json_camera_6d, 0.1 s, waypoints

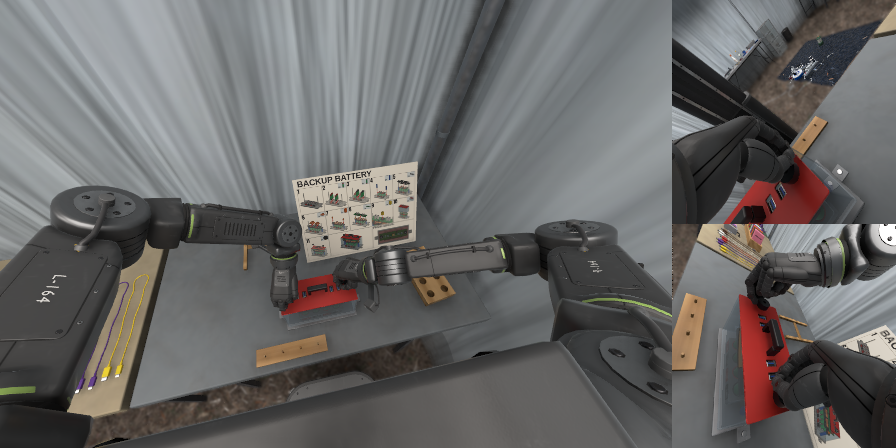R 26 169 640, 0 62 79, -87 -39 30, 0, tips 21 42 98, 19 48 104, 6 52 105, -8 36 47, -18 35 43. L -138 197 618, 1 60 80, 4 -80 60, 0, tips 21 -46 97, 19 -52 106, 5 -50 105, -8 -36 48, -18 -35 44. Base. Camera 754, 0 -61 -79
{"right": {"position": [0.026, 0.169, 0.640], "rotation": [-0.494, 0.683, -0.538, -0.869, -0.390, 0.304], "gripper": 0.000, "thumb": [0.021, 0.042, 0.098], "index": [0.019, 0.048, 0.104], "middle": [0.006, 0.052, 0.105], "ring": [-0.008, 0.036, 0.047], "little": [-0.018, 0.035, 0.043]}, "left": {"position": [-0.138, 0.197, 0.618], "rotation": [-0.999, -0.028, 0.031, 0.041, -0.796, 0.604], "gripper": 0.000, "thumb": [0.021, -0.046, 0.097], "index": [0.019, -0.052, 0.106], "middle": [0.005, -0.050, 0.105], "ring": [-0.008, -0.036, 0.048], "little": [-0.018, -0.035, 0.044]}, "base": [0.000, 0.000, 0.000]}

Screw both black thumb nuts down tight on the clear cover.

{"right": {"position": [0.032, 0.166, 0.644], "rotation": [-0.735, 0.540, -0.411, -0.678, -0.585, 0.445], "gripper": 0.001, "thumb": [0.015, 0.044, 0.098], "index": [0.018, 0.041, 0.102], "middle": [0.005, 0.041, 0.101], "ring": [-0.008, 0.036, 0.047], "little": [-0.018, 0.034, 0.043]}, "left": {"position": [-0.135, 0.195, 0.621], "rotation": [-0.944, -0.260, 0.201, 0.329, -0.751, 0.572], "gripper": 0.005, "thumb": [0.013, -0.032, 0.103], "index": [0.020, -0.048, 0.104], "middle": [0.005, -0.049, 0.105], "ring": [-0.008, -0.035, 0.050], "little": [-0.018, -0.034, 0.046]}, "base": [0.000, 0.000, 0.000]}
